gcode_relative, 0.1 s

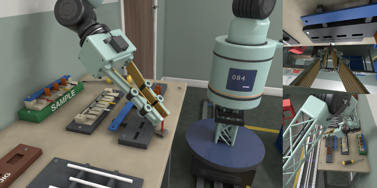R 749 -295 60, 25 72 -65, -95 33 1, 19. Base. Camera 1170 -202 336, -85 -27 -46, -29 96 -2

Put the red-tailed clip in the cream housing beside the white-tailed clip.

G91 G1 X0.0 Y0.0 Z0.0 A0.0 B0.0 C0.0 S0.0
